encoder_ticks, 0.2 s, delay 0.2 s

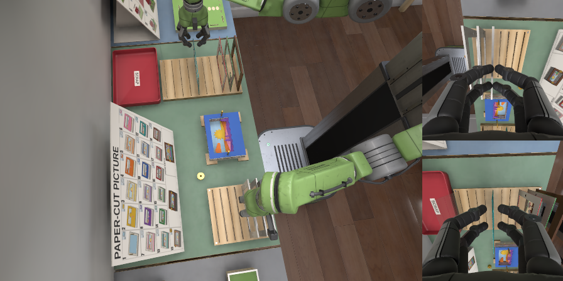R joints 15 7 58 39 134 129 -62, 557 -324 163, 0 0 -100, -100 -1 0, 19, tips 18 -17 146, 18 17 146, -18 17 146, -18 -17 146. L joints 12 -19 59 74 118 151 -75, 449 277 164, 0 0 -100, 100 0 0, 0, tips 18 11 145, 18 -6 144, -18 -8 145, -18 7 145. Torso joints 804. Base. Camera 621 342 941, -9 -34 -94, -99 13 5
2217,2122,2703,2489,3567,3517,1347,19,18,-17,146,18,17,146,-18,17,146,-18,-17,146,2189,1834,2715,2892,3389,3763,1199,0,18,11,145,18,-6,144,-18,-8,145,-18,7,145,804,0,0,2048

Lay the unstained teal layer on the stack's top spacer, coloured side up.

2217,2129,2676,2512,3565,3521,1344,19,18,-18,146,18,17,146,-18,17,146,-18,-17,146,2187,1833,2693,2880,3452,3684,1271,9,18,13,146,18,-12,146,-18,-12,146,-18,13,147,808,0,0,2048
